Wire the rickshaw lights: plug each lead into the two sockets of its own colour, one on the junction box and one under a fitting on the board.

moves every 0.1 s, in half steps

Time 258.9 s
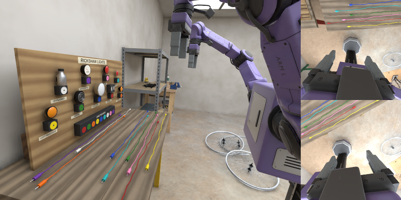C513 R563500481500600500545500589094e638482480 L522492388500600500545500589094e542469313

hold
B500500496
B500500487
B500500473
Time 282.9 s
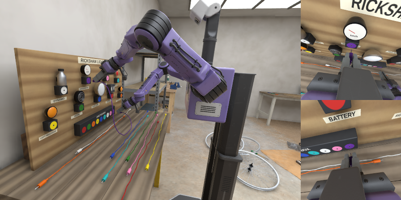C513 R439592523425564516522501598012e528502557 L422525453425564516522500598012e497476369

hold
hold
hold
hold
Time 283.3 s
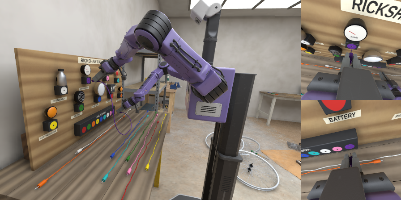C513 R440592523425564516522501598012e528502557 L422525453425564517522500598012e497476369

R490500502 L488500500
R482498504 L480500502e489510506
R475498505 L475500505e488512511
R471500506 L471502506e488512513
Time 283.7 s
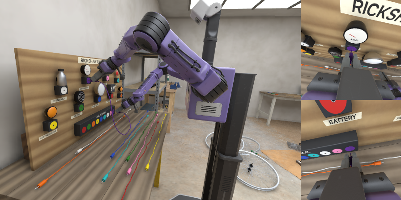C513 R437591524425564516522501598012e527502556 L419525454425564516521500598012e496477370

R467502507 L467502507e489510516
R465502507 L463502507e487512519
R465502507 L461502508
R465502507 L455502509
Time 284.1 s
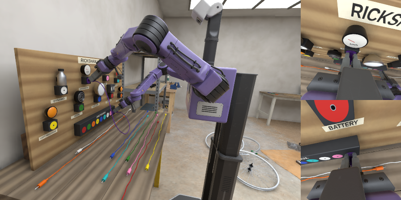C513 R432591525425564517522500598012e525503554 L416525454426565516521500598012e494479372

R471504506 L461504508
R471506508 L463506507
R471508508 L463508507
R475510507 L465510507
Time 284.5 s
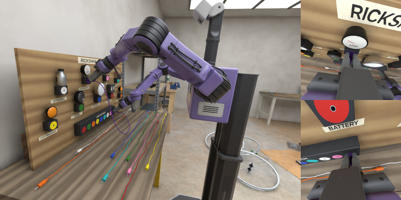C513 R432591525425565516522500598012e524504554 L415525454426566516521500598012e494479374

R487506505e503506505 L478506504
R498502500e511500512 L488502502
R500502500 L492502500
hold
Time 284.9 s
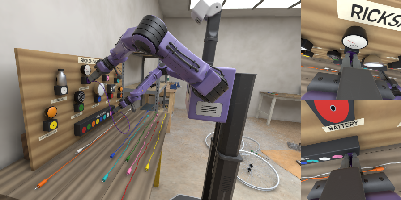C513 R432591525425564516522501598012e525504555 L415525454426565516522500598012e494478372

hold
hold
hold
hold
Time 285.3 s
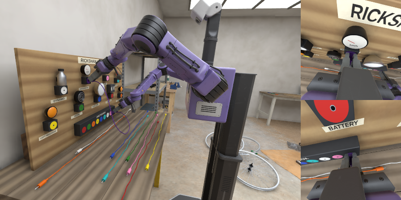C513 R432591525425564516522501598012e525504555 L415525454425564517522500598012e494478372

hold
R498504500
hold
hold
R504502499 L498500500
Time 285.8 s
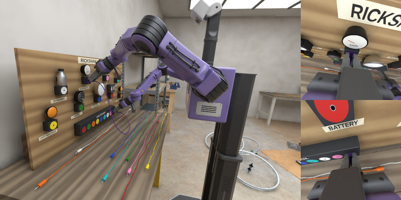C513 R432591525425564517522501598012e526504555 L415525454425564517522500598012e494478372

R510502498 L502500500
L504500499
R510502498
hold
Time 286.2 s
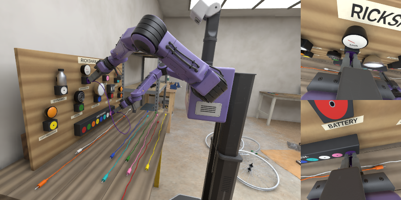C513 R434592525425564516522501598012e526504556 L415525454425564517522500598012e495478371

hold
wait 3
R502496500
hold
R502496500
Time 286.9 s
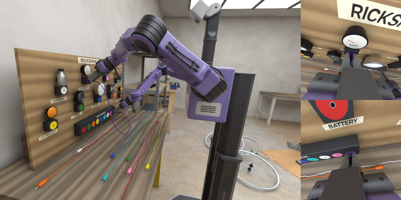C513 R434592525425564516522501598012e526503556 L415525454425564517522500598012e495478371

hold
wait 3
R500498500500500500510
R500498500500500500505
hold
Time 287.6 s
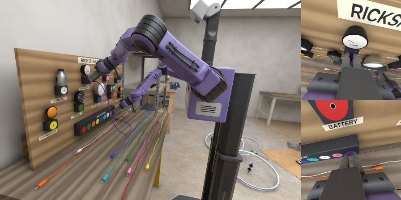C513 R434591525425564516522501598017e526503556 L415525454425564517522500598012e495478371

hold
hold
R506500499
R508500498
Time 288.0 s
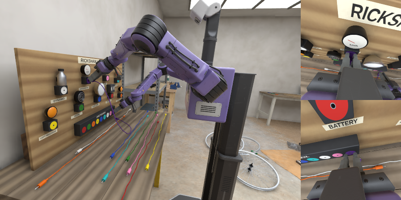C513 R434591524425564516522501598017e526503556 L415525454425564517522500598012e495478371

R508500498
hold
hold
hold
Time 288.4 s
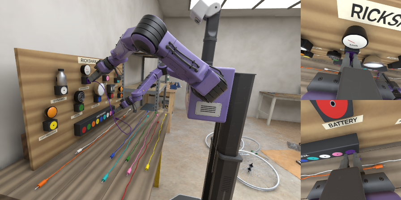C513 R435592524425564516522501598017e527503556 L415525454425564517522500598012e495478371

hold
R502498500500500500483
hold
hold
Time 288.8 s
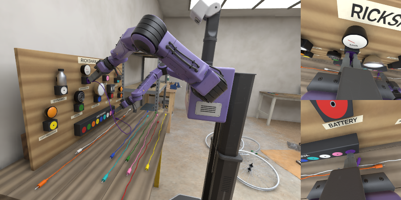C513 R435591524425564516522501598000e527503556 L415525454425564517522500598012e495478371

hold
R496500501 L498500500
R486500503 L488500502
R478500504 L478502504
R473502505 L469504506
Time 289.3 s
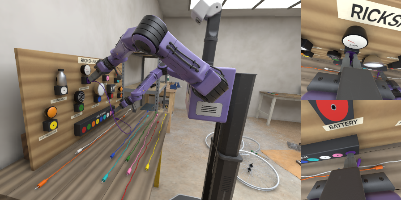C513 R433591525425564516522501598000e526503555 L415525454425565516522500598012e494479372

R471506506 L463504507
R476510505
R479512506 L463504507
R481516506
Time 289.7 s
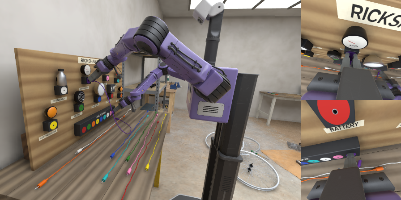C513 R432591525425564517522501598000e525504554 L415525454426566516521500598012e494479374

R487514505 L469504506
R500510502 L482502504
R508508500 L490502502
R508504498 L492502502
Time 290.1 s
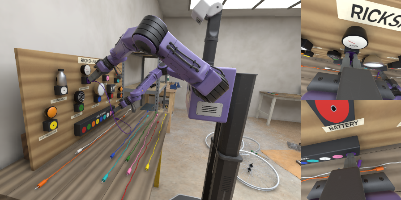C513 R433591525425564516522501598000e525503555 L415525454426565516522500598012e494478372

hold
hold
hold
L490500502
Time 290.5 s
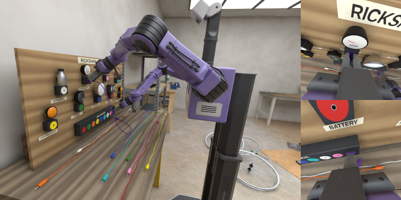C513 R434591524425564516522501598000e526503555 L415525454425565516521500598012e494478372

hold
hold
R496504501
R495506503
hold
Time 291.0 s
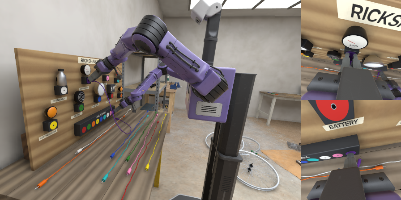C513 R433591525425564516522501598000e526503555 L415525454425565516522500598012e495478372

hold
R498502500
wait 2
R500502500 L496500501
R502502500 L502500500
L504500499
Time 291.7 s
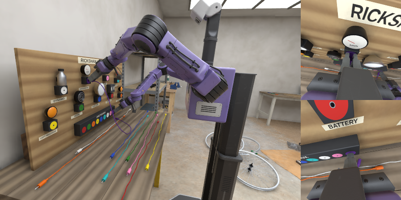C513 R433592525425564516522501598000e526503555 L415525454425564516522500598012e495478372

hold
hold
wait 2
R502498500
R504496497
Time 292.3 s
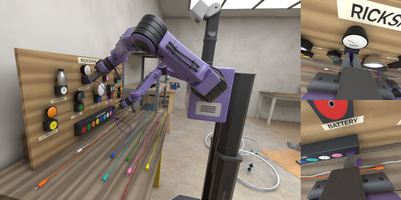C513 R433592525425564516522501598000e526503555 L415525454425564516522500598012e495478371

hold
hold
R502498500
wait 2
R525488495500500500522e515492513
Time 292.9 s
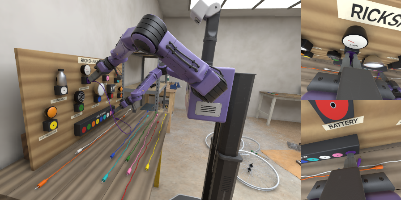C513 R434592524425564516522501598000e526503555 L415525454425564516522500598012e495478371

R551476490e527482521
R580470484500504500500e533474524
R589476484502510500500e528474519
R558498503502516500500
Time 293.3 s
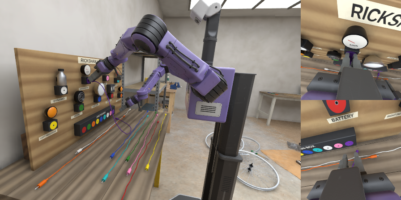C513 R447587522426564519525500597022e531499559 L415525454425564516522500598012e495478371

R509518525500520500500
R463536538500522500500
R441538540500522500500
R441534530
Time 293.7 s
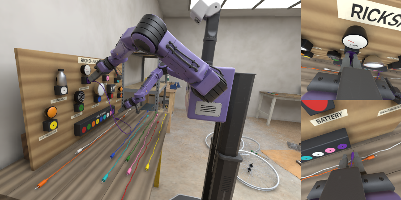C513 R441593528429564529537500593022e527502557 L415525454425564516522500598012e495478371

R453528520500508500500
R473516509
R488506502
hold
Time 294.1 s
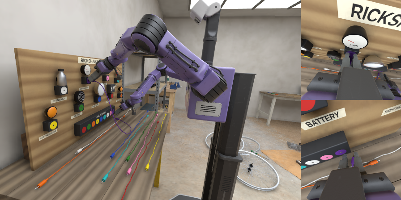C513 R436596530430564530539500592022e524505554 L415525454425564516522500598012e495478371

hold
R500524500
R502548500
R502558500
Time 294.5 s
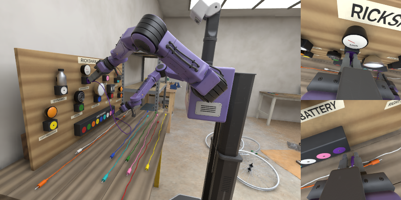C513 R436601530430564530539500592022e523508553 L415525454425564517522500598012e495478371

R502548500e493540497
R502534500e498530500
R502526500e498520498
R502514500
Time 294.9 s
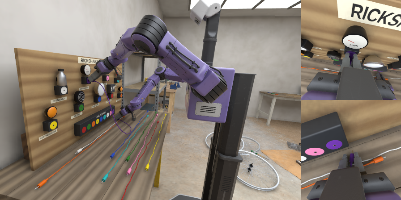C513 R436608530430564530539500592022e521513552 L415525454425564516522500598012e495478371

hold
hold
R502500500500498500478
hold
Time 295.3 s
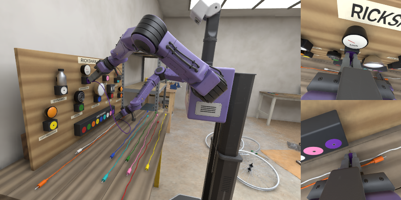C513 R436608530429564530539500592012e521514552 L415525454425564516522500598012e495478371

hold
hold
hold
hold
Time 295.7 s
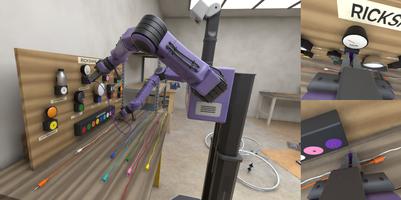C513 R436608530429564530539500592012e521514552 L415525454425563516522500598012e495478371

hold
hold
hold
R507480496
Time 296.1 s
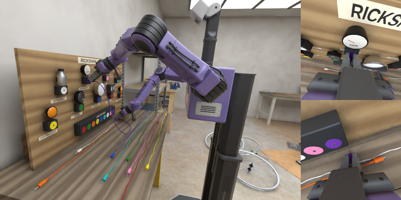C513 R436608530429564530539500592012e521514552 L415525454425563516522500598012e495478371

R517456495500498500500
R532428487500492500500
R551418478500486500500
R572426463500482500500e551444541
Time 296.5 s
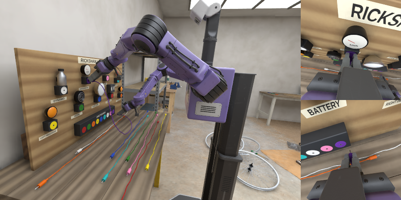C513 R443596527428564525533500594012e526505556 L415525454425564517522500598012e495478371

R577446456500480500500
R528470468500482500500
R469490486500484500500
R437500500
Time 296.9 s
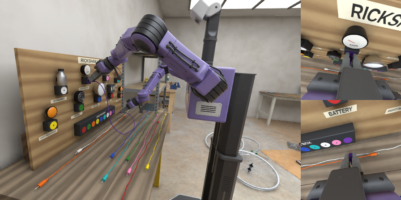C513 R445591522425564517523500597012e531501559 L415525454425563516521500598012e495478371

R442502507
R467500507
hold
hold
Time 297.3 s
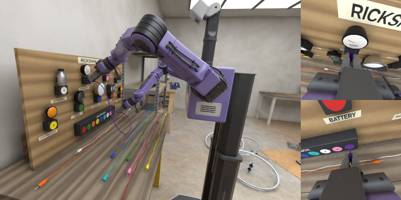C513 R439591523425564517522500598012e528502557 L415525454425564516522500598012e495478371

hold
hold
hold
R492498502
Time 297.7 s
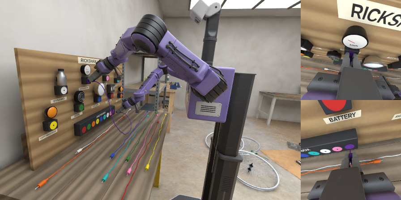C513 R439591523425564517522500598012e528502557 L415525454425564517522500598012e495478371

R484498503
R476498503 L502498500
R473500505
R469500506 L494500501
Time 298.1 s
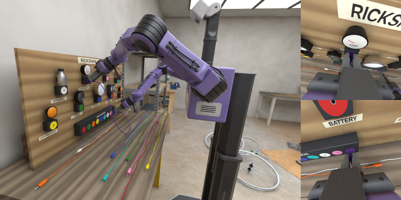C513 R435592524425564517522500598012e527502556 L415525454425564516522500598012e495478371

R465500507 L486500503
R463500507e490512492 L476502505
R461500508 L469502506
R465502507 L467504507
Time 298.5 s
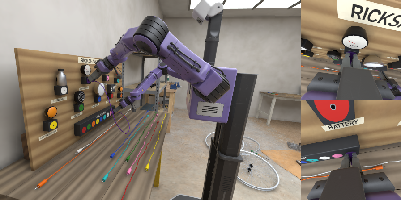C513 R433592525426566517522500598012e525503554 L415525454426565516521500598012e494479373

R467504507
R469506506
R471508506 L471504506
R482504504 L482502504
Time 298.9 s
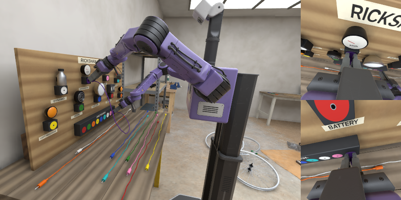C513 R433592525426565517522500598012e525504554 L415525454426565516521500598012e494479373

R494500501 L492500502
R496498501 L496500501
hold
hold
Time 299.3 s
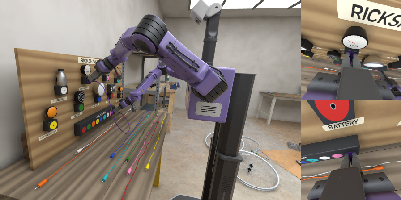C513 R433592525426565517522500598012e525503555 L415525454425565516522500598012e495478372

hold
R500498500 L500500498
R504498499 L505500497
R506498499
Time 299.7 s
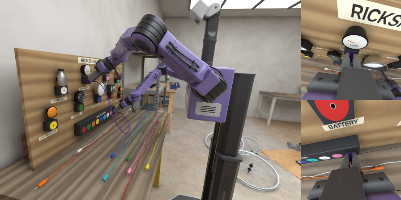C513 R433592525425564516522500598012e526503555 L415525454425564517522500598012e495478371

L507500496
hold
hold
R506498499500500500510 L508498498500500498510
R506498499500500500507 L508498498500500498507
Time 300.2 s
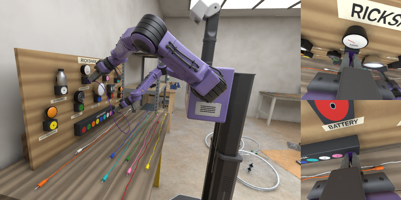C513 R433592525425564516522500598014e526503555 L416525454425564517522500598022e495478371

hold
hold
R504498499 L502500500
R525488493 L523490493
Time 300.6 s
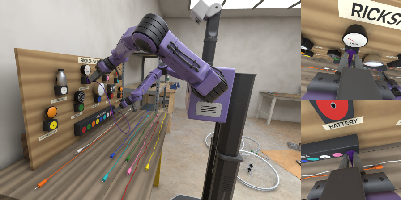C513 R434591524425564516522500598019e526503556 L416525454425564517522500598019e495478371

R553470487500502500500 L553476487500498500500
R575442485500506502500e540460525 L588470480500494500500
R583422487500514500500 L609476474500490500500e538468464
R578416501500526500500 L616488467500480500500e540464476
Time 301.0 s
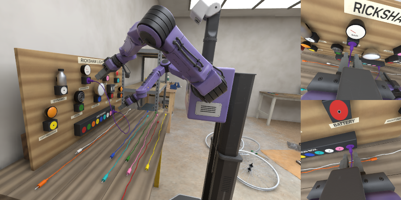C513 R445583522425564519525501597019e532496559 L429521451424564515519500598019e501473366

R569424519500536500500 L608502458500468500500e538462488
R558446547502542500500 L589526444498460498500e532466498
R550464576502544498500 L569548427498458498500
R544482597500544498500 L542566416500456498500
